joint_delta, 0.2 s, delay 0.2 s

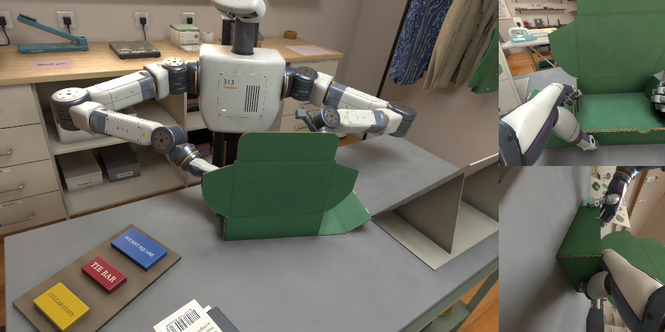R joints 79 53 -83 117 65 -32 -30, 565 -82 27, 69 12 -71, -2 99 15, 3, tips 8 43 122, 21 59 123, 4 62 124, -12 65 121, -28 67 109. L joints 75 60 -76 134 38 -68 110, 515 134 51, 28 -52 -81, -94 -33 -12, 94, tips 15 8 124, 23 -97 126, 2 -105 125, -12 -95 121, -28 -96 107. Torso joints 554. Base. Camera 1174 -130 562, -83 15 -54, 11 99 10

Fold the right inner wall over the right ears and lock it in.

R493503497502487512486507t500495500i500505500m500504500r500505500l500504500 L501498500494509504496497t500499500i498499500m502506501r500500500l500500500 T498 B500500500
